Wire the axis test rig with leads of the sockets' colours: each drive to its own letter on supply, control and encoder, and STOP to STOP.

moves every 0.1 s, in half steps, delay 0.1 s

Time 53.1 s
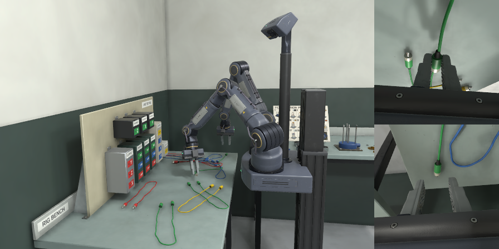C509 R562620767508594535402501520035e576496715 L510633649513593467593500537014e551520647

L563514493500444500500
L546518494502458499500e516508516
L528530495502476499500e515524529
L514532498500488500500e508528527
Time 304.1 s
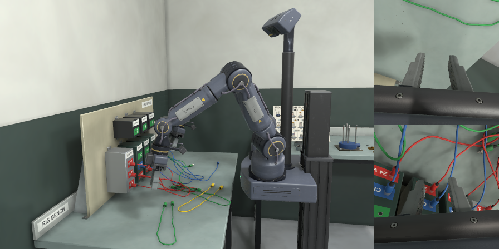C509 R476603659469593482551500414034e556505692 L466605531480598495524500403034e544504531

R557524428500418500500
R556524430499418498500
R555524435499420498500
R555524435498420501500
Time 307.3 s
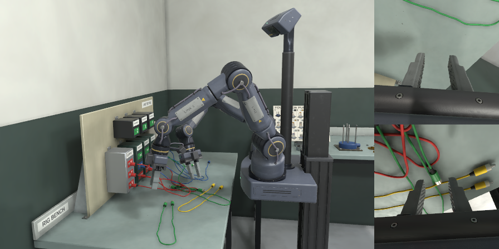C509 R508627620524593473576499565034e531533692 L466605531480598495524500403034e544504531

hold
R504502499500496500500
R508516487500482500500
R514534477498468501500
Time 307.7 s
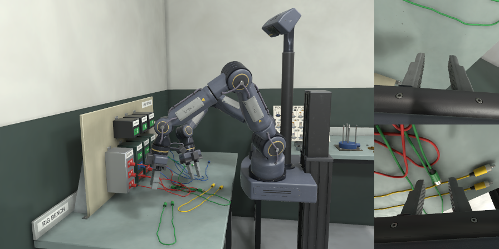C509 R508629619525593474572499569034e530534691 L466605531480598495524500403034e544504531

R517544474498466501500
R518544476501472502500
R517542482501482502500
R513538490500494500466
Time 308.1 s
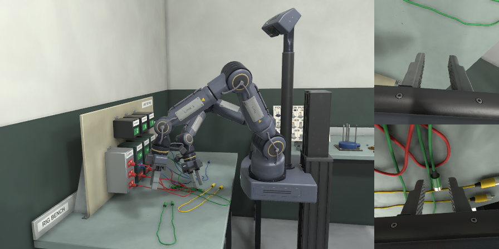C509 R512638613530593480556500583034e525542684 L466605531480598495524500403034e544504531

R510522497
hold
hold
hold
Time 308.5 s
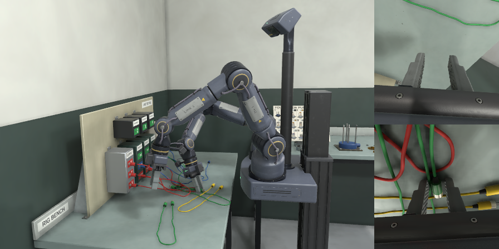C509 R513641613530593480556500583016e524543684 L466605531480598495524500403034e544504531

hold
hold
hold
hold
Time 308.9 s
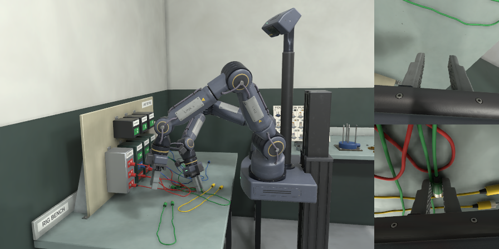C509 R513641613530593480556500583014e524543684 L466605531480598495524500403034e544504531

hold
hold
hold
hold
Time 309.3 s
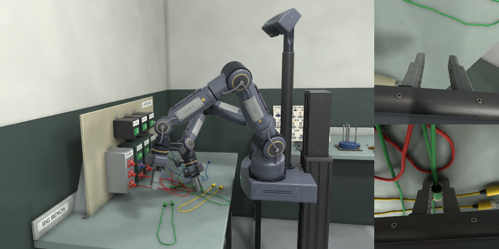C509 R513641613530593480556500583014e524544684 L466605531480598495524500403034e544504531

hold
hold
R527474498500512500500
R547448498500528500500
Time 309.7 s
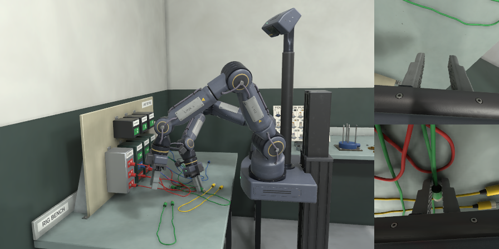C509 R515639612529593479560500580014e525541684 L466605531480598495524500403034e544504531

R538428513501550502500
R515420529500568500500
R492418542499578498500
R478426544499578498500
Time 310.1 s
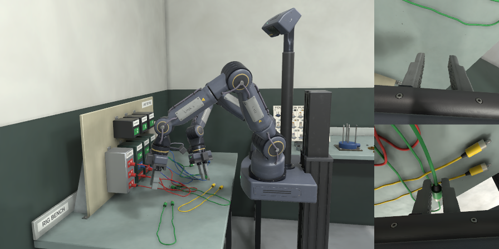C509 R519625616519594470585500552014e534527690 L466605531480598495524500403034e544504531

R466432546500580500500
R461442544500578500500
R452448542500578500500
R445458538500576500500
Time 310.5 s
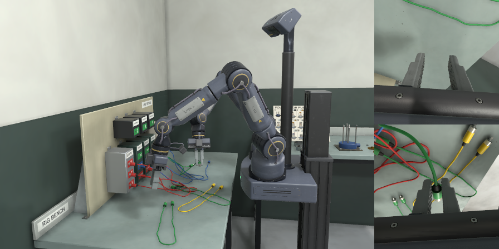C509 R511612626498593464600500495014e550511696 L466605531480598495524500403034e544504531

R436464537500578500500
R432470536501578502500
R427474535501578502500
R423478535500580500500
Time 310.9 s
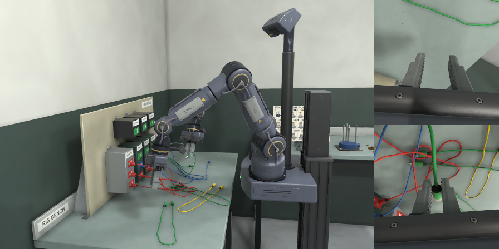C509 R494604635476593473575500434014e559502688 L466605531480598495524500403034e544504531

R427480533500578500500
R425480534502578499500
R425480534503578501500
R427484533501576502500
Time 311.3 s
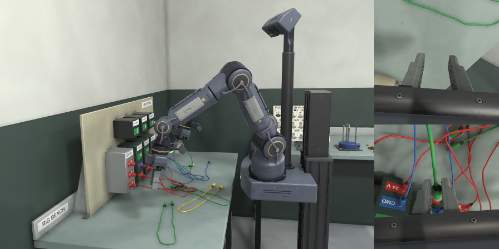C509 R480600641467594488535500406014e557500679 L466605531480598495524500403034e544504531

R422490533501568502500
R424500530500552500500
R428510525500538500500
R438514517501524502500
